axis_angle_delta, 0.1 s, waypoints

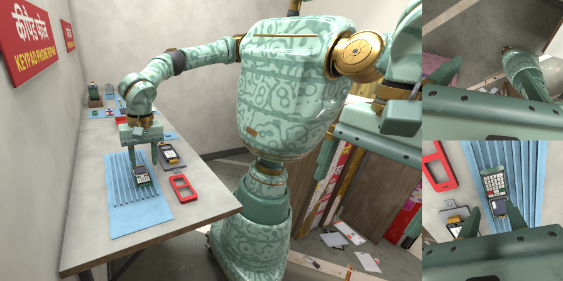R 544 -19 48, -1 -1 -100, 100 -5 -1, 48. L 341 427 198, 0 0 -100, 0 -100 0, 110. Base. Camera 650 499 373, -49 -76 -43, -86 51 8

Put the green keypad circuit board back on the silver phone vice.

right position: 1.2 1.0 -1.4; rotation: 0.17 -0.99 0.02 0.8
left position: 0.0 0.0 0.0; rotation: -0.90 -0.45 0.00 0.1
base: 0.0 0.0 0.0
